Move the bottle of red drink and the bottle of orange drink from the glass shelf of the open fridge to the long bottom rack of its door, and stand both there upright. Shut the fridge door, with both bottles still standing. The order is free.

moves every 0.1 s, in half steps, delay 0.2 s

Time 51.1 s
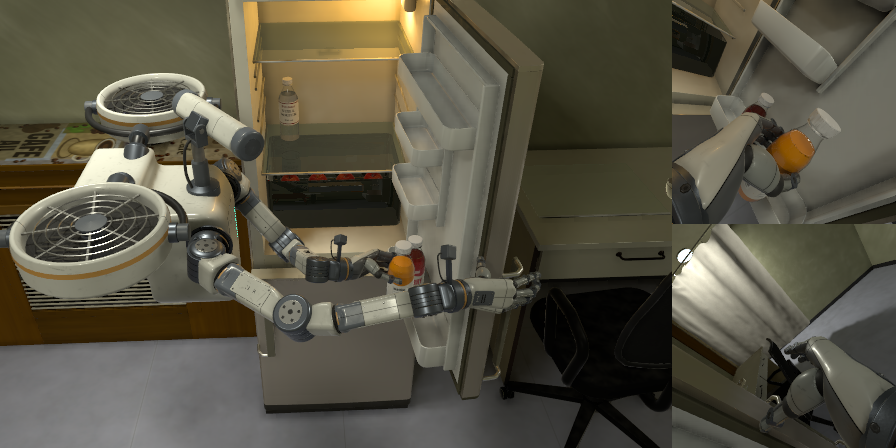C535 R589705499550518585586500449096t515488623i521606624m504606625r487607622l472604602e480718479 L543758563591528471470498405051t515486624i521419625m503419625r488420622l473421609e466768609

L564510511e523478501
L550518508e518480500
L530536504e507492501
L514554502e500500503
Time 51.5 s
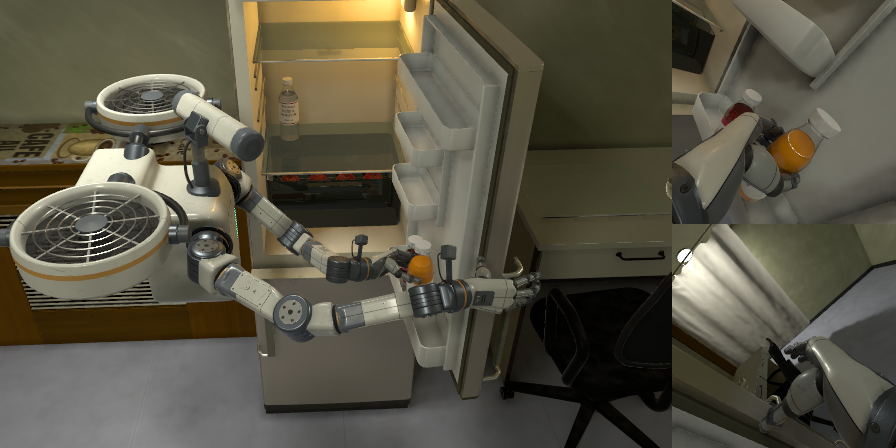C535 R589705499550518585586500449096t515488623i521606624m504606625r487607622l472604602e480718479 L557759566591528471470498405051t515486624i521419625m503419625r488420622l473421609e472763610

L503566500e494508501
L500566500e493506499
L498556499e494504498
L498536499e501498498
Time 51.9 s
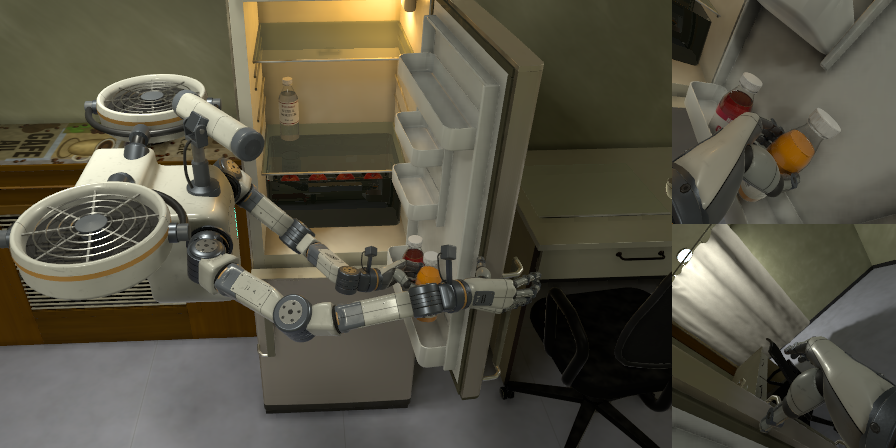C535 R589705499550518585586500449096t515488623i521606624m504606625r487607622l472604602e480718479 L561770566592528471470498405051t515486624i521419625m503419625r488420622l473421609e473762610

L497524497e504496501
L497518500t501477496i500512499m501508498r500504500e506494502
L499510502t500492500i500504500m500503500r500501500
L500502500t500501500i500499500m500499500r500499500l500499500
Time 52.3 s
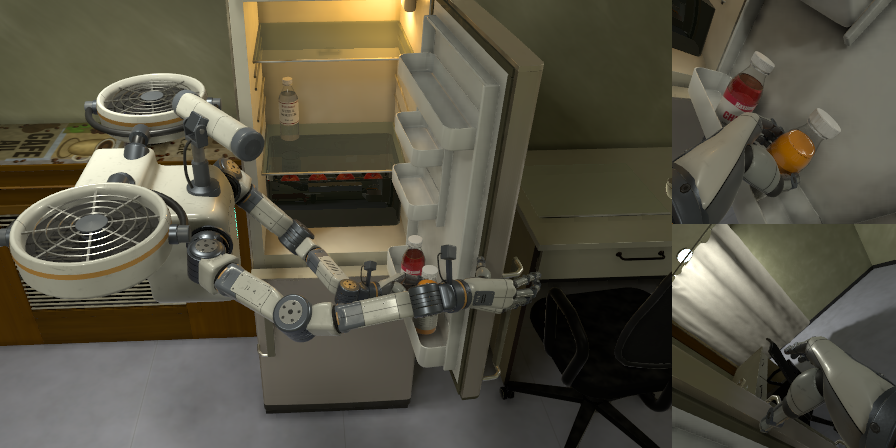C535 R589705499550518585586500449096t515488623i521606624m504606625r487607622l472604602e480718479 L561780566591528471470498405051t515486624i521419625m503419625r488420622l473421609e472762609

L500500500t501502500i500497500m500497500r500497500l500496500
Lt502503500i500495500m500495500r500495500l500496500
Lt502516500i500483500m500485500r500484500l500484497
Lt502519499i500484500m500484500l500484496
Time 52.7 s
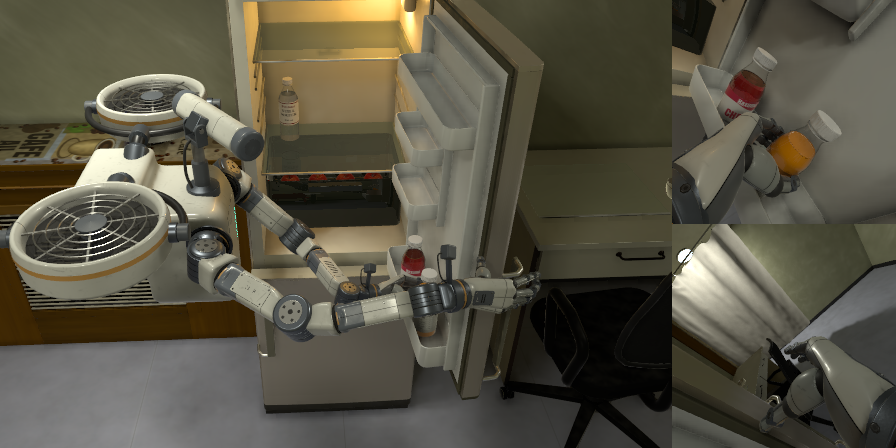C535 R589705499550518585586500449096t515488623i521606624m504606625r487607622l472604602e480718479 L561781566592528471470498405057t513489624i521417625m503417625r488418622l473420609e473762609

Lt500512499i500492499m501491499
Lt500502500l500497499
hold
L499504502t500498500l499500500
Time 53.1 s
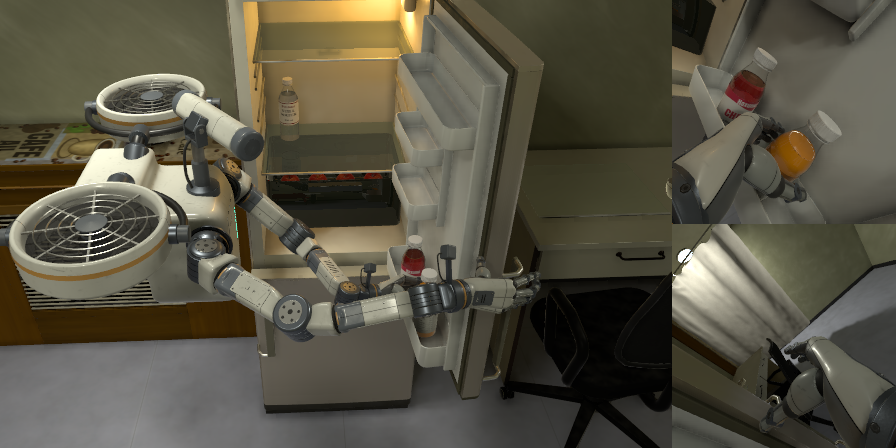C535 R589705499550518585586500449096t515488623i521606624m504606625r487607622l472604602e480718479 L561781566591528471470498405091t515507624i521401626m503401625r488402622l473403606e473762609

hold
Ll500499500
hold
hold
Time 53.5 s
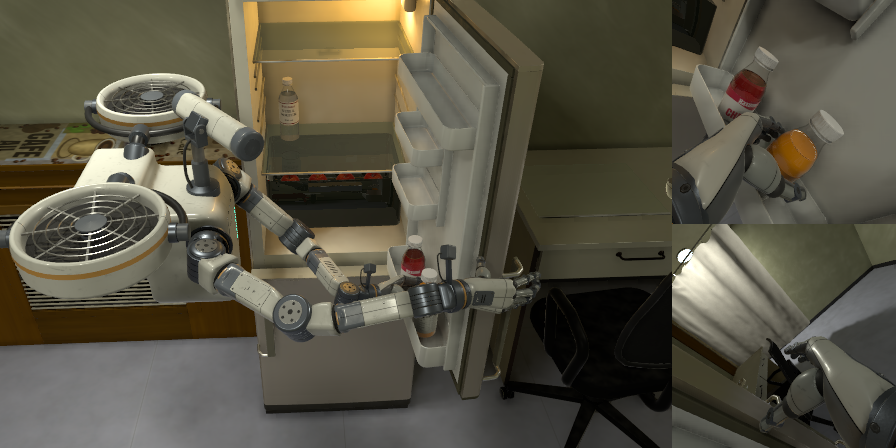C535 R589705499550518585586500449096t515488623i521606624m504606625r487607622l472604602e480718479 L561782566591528471470498405087t515504624i521402625m504402625r488402622l472404606e473762610

L486492504
L468484510
L448478516
L431478521500500503500
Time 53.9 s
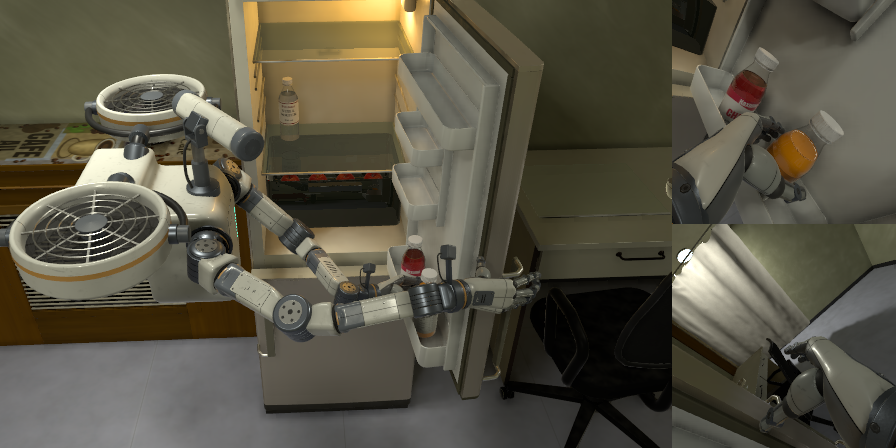C535 R589705499550518585586500449096t515488623i521606624m504606625r487607622l472604602e480718479 L560781567591528471470498405087t515504624i521402625m504402625r488402622l472402605e472763611

L418492523499500507500e473520548
L415516521499500510500e468520541
L419552516499498517500
L426584511500498526500e440540510
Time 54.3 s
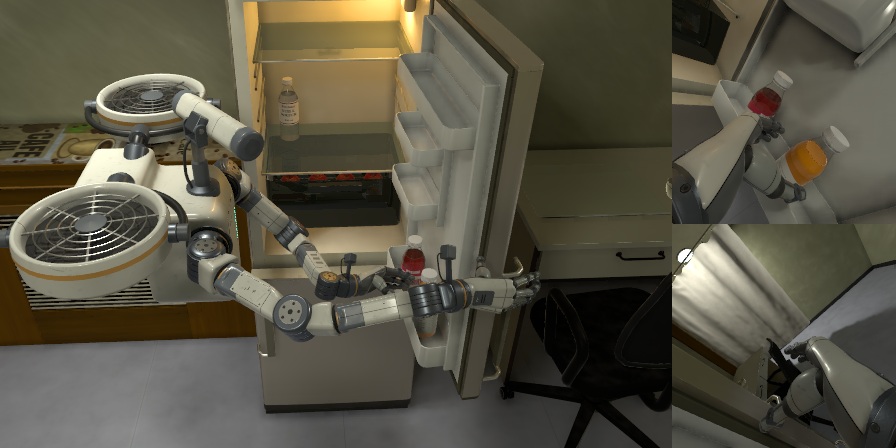C535 R589705499550518585586500449096t515488623i521606624m504606625r487607622l472604602e480718479 L546778571591531470470497405087t515504624i521402625m504402625r488402622l472402605e468767620

L439612504498500530500
L450632497496500533500
L460640495496500533500e465520486
L463642495499502533500e474514484
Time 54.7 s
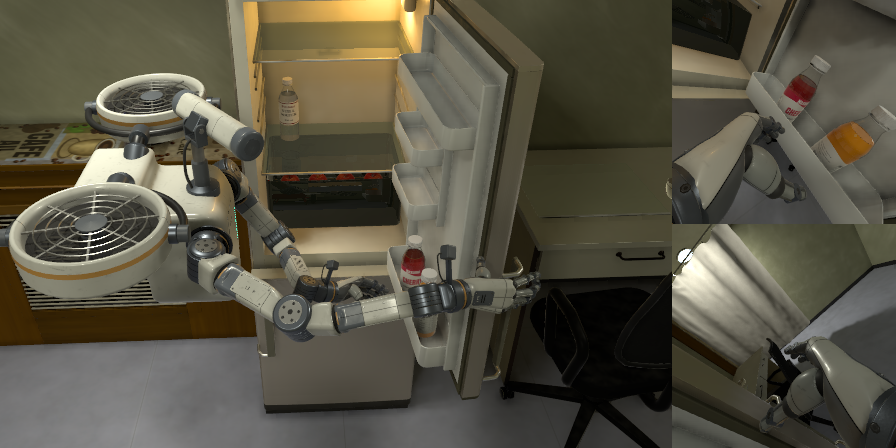C535 R589705499550518585586500449096t515488623i521606624m504606625r487607622l472604602e480718479 L530795573584545471472491405087t515504624i521402625m504402625r488402622l472402605e456774623

L460640498499504533500e476512485
L453638503498508530500e463516482
L445636509500512528500
L437630513501516524500
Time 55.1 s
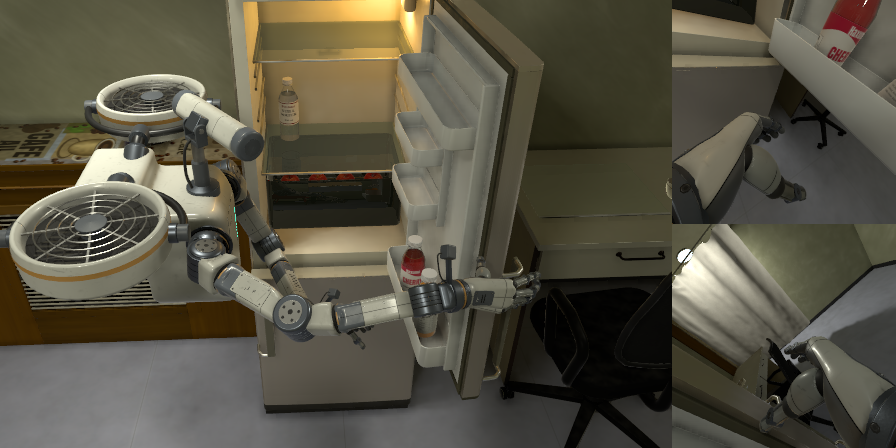C535 R589705499550518585586500449096t515488623i521606624m504606625r487607622l472604602e480718479 L521826573571564469474483405087t515504624i521402625m504402625r488402622l472402605e450778620

L424622523502520520500
L411612532504524517500
L399598541504524517500e464506527
L390582541502522517500e463504535
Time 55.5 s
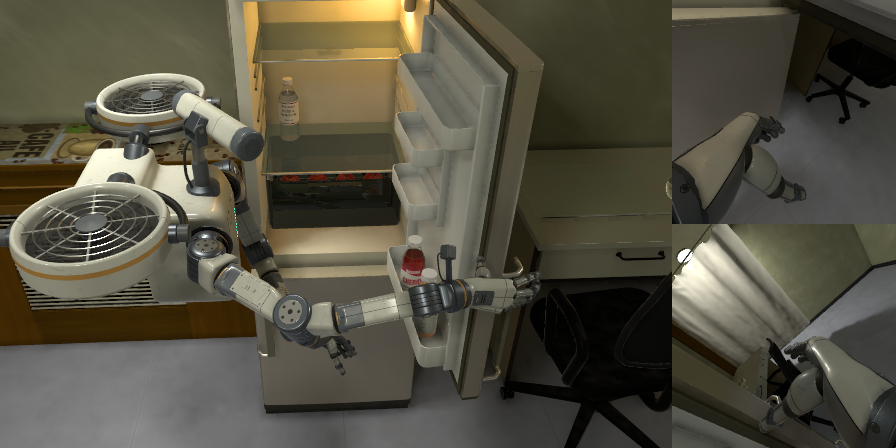C535 R589705499550518585586500449096t515488623i521606624m504606625r487607622l472604602e480718479 L507855576555575462466478408087t515504624i521402625m504402625r488402622l472402605e442780618

L379572545502522520500e457502539
L378562544502520523500e457500537
L375558544501518524500e459496534
L372554544500516526500e463496529
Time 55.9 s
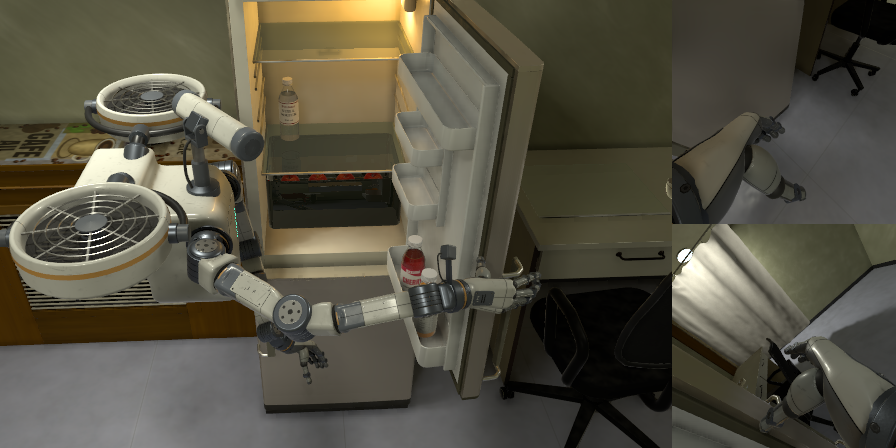C535 R589705499550518585586500449096t515488623i521606624m504606625r487607622l472604602e480718479 L482874585537582456454475415087t515504624i521402625m504402625r488402622l472402605e433781625

L375550544500516526500
L371550546501518527500
L369548545501518527500
L375544544500516526500
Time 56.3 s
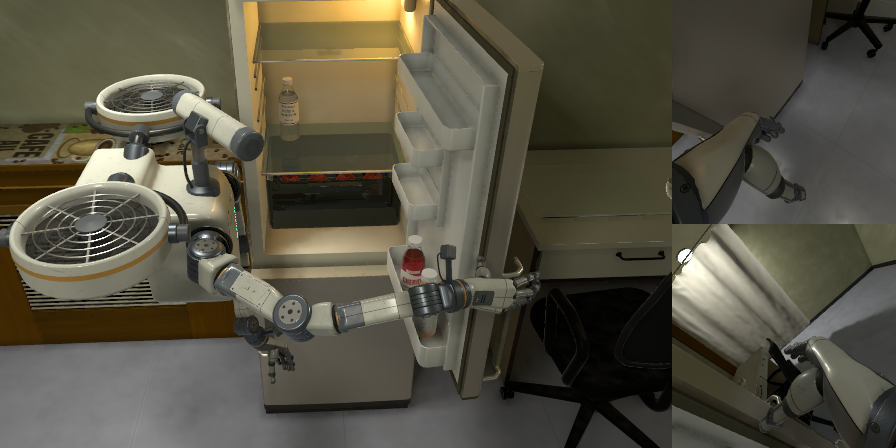C535 R589705499550518585586500449096t515488623i521606624m504606625r487607622l472604602e480718479 L454886595516587453449466421087t515504624i521402625m504402625r488402622l472402605e425781631

L383540541500516526500
L399534533501514521500
L423526524500510516500
L449516517501508511500
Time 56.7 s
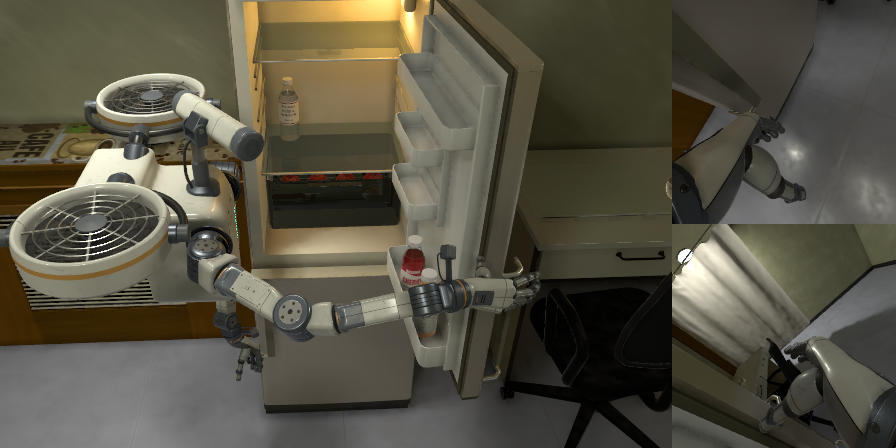C535 R589705499550518585586500449096t515488623i521606624m504606625r487607622l472604602e480718479 L426896605492588452447456428087t515504624i521402625m504402625r488402622l472402605e417781630

L475510511
L493504502
hold
L500500500
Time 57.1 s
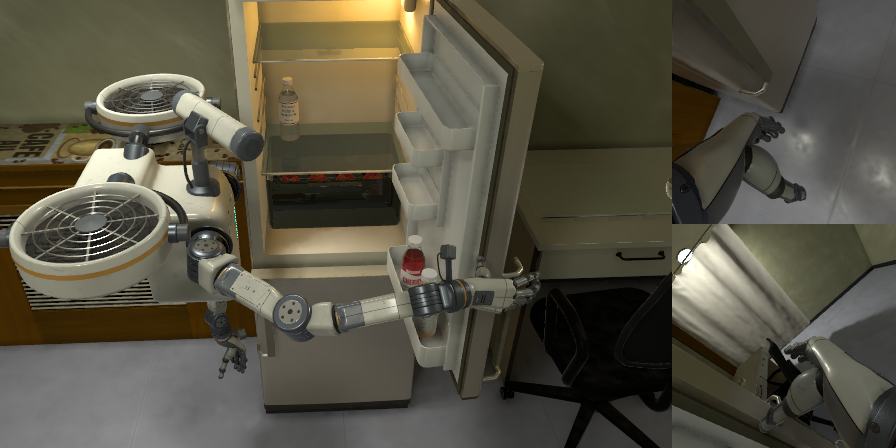C535 R589705499550518585586500449096t515488623i521606624m504606625r487607622l472604602e480718479 L413900609482586453446451431087t515504624i521402625m504402625r488402622l472402605e414781624

hold
Rt500497499i500504498m500502499
Rt500489495i500512494m500508496r500505498l500502499
Rt500482490i500518489m500512492r500511494l499507495
Rt500482487i500521484m500519486r500519487l498515488
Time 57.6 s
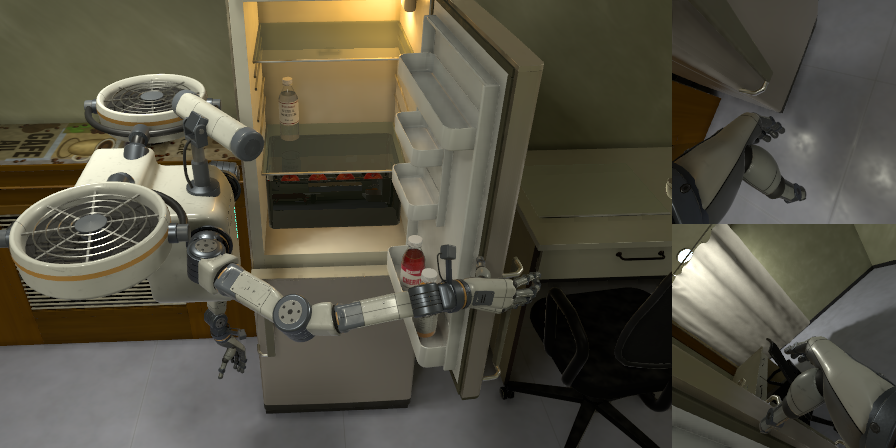C535 R589705499550518585586500449096t515486622i521607624m504608625r487607622l472604602e480718479 L413900609482587453446452431087t515504624i521402625m504402625r488402622l472402605e414781624

Rt500487489i500516487m500513490l498516485
Rt502493493i500508491m500510492r500508493l499511489
Rt500497496i500503496m500505496r500506494
Rt499499498l499504496
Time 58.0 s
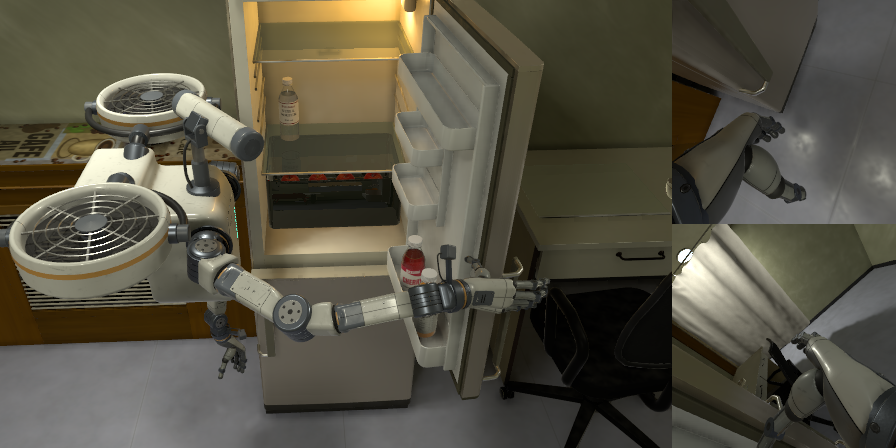C535 R589705499550518585586500449096t515465609i521628609m504626611r487626609l470619590e480718479 L413900609482587453446452431087t515504624i521402625m504402625r488402622l472402605e414782624

R500500503t499504503i500493506m500495504r500496504l501496504
R498500514500494500500t500511509i500489509m500489509r500490508
R494500532499488502500t500507506i500498501m500498501r500495504l501500500
R493500552497482500500t500499500i500496503m500497503r500496503l500499500
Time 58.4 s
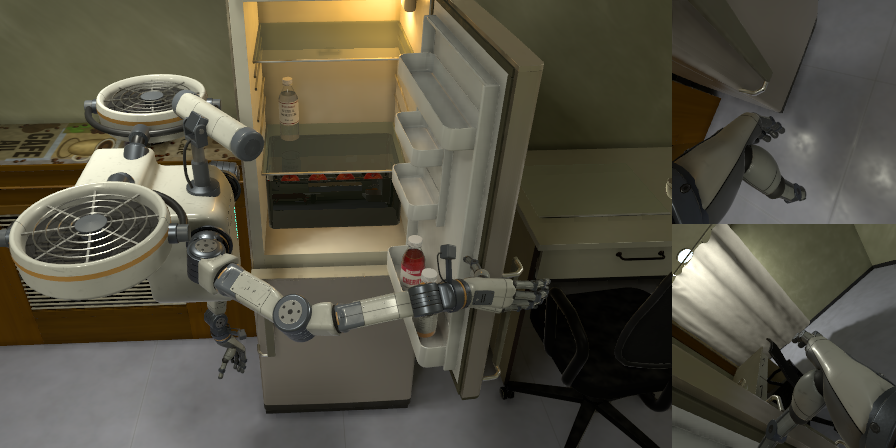C535 R589705500550518585586500450096t515466608i521626611m504627611r487627608l471618591e480718479 L413900609482587453446452431087t515504624i521402625m504402625r488402622l472402605e414782624

R489498566497478500500t500500501i500497503m500497503
R488500581496476502500t500501501i500496503l500499501
R485500587496480502500t500503502i500498501
R484500575497488500500t500503502i500499501
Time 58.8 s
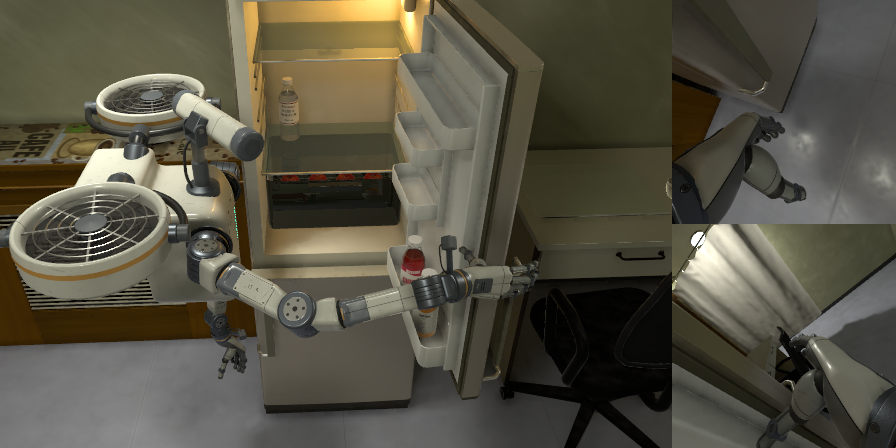C535 R587705512537519591593500462096t515471613i521620615m504621616r487621613l472616593e482718482 L413900609482587453446452431087t515504624i521402625m504402625r488402622l472402605e414782624

R484500557t500507504i500494503m500496501
R478500533t500501500i501500500m500499500
R467500514500498500500i500502499
R452500499500494500500t500498499
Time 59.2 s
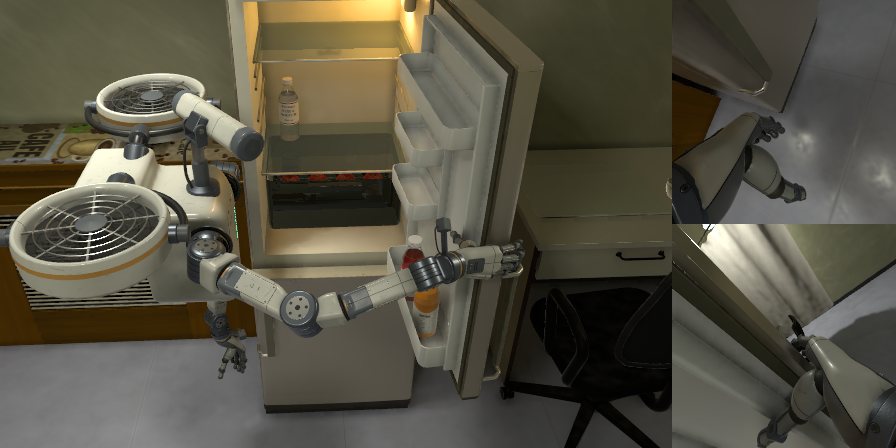C535 R583705527530521593595500469096t515476617i521616618m504618618r487620613l472617593e483719483 L413900609482587453446452431087t515504624i521402625m504402625r488402622l472402605e414782624

R435498490500492500500m500501500
R418498483499488502500i500498501
R402498481496482502500i500497502
R390498479494476501500
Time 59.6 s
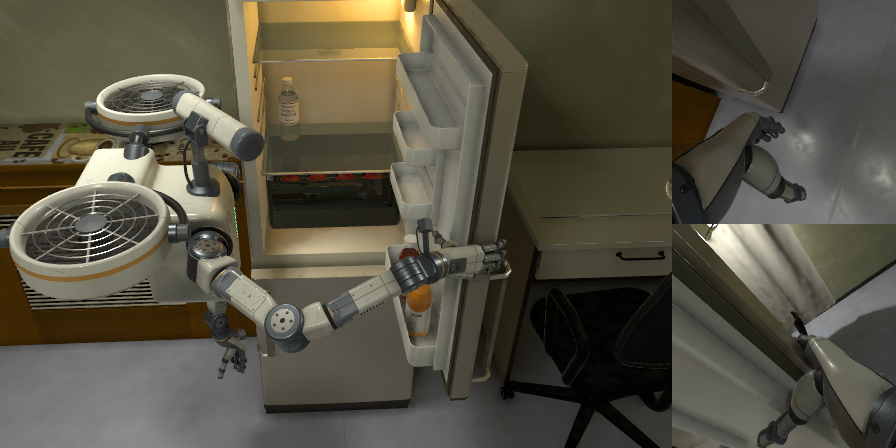C535 R572705526526521594596500473096t515475616i521621615m504619618r487620613l472617593e476721475 L413900609482587453446452431087t515504624i521402625m504402625r488402622l472402605e414782624

R383498481494472501500i500497501
R379498486493468499500
R380498488493464499500e430486465
R381496492490460499500
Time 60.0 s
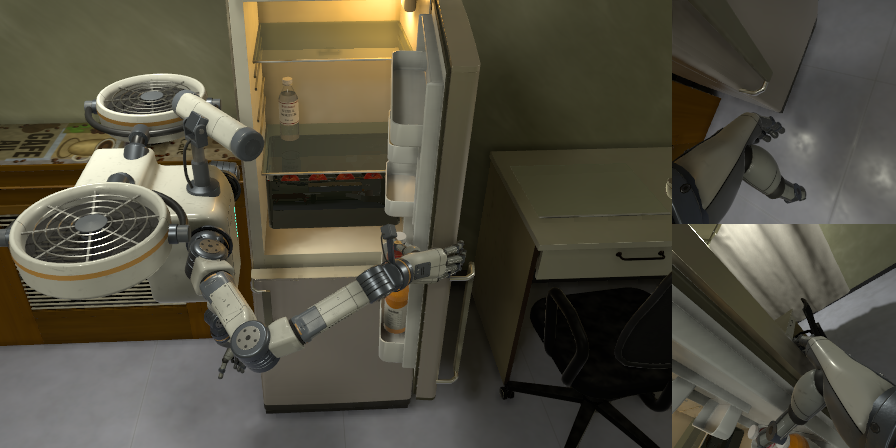C535 R547705523510525596599500490096t515475616i521618616m504619618r487620613l472617593e461722463 L413900609482587453446452431087t515504624i521402625m504402625r488402622l472402605e414782624

R380496497488456498500i500501500
R382496504490454497500i500499501
R383496509490452497500
R386496522493452496500
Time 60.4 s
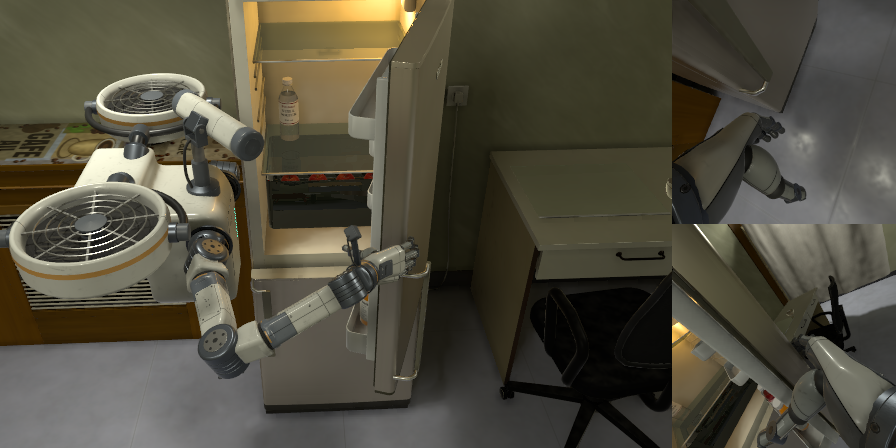C535 R520705522482533593598500519096t515475616i521619616m504619618r487620613l472617593e447719457 L413900609482587453446452431087t515504624i521402625m504402625r488402622l472402605e414781623

R391498534493454496500
R398498551493456496500
R408498567497460497500i501498501
R417500582498464499500i501500500
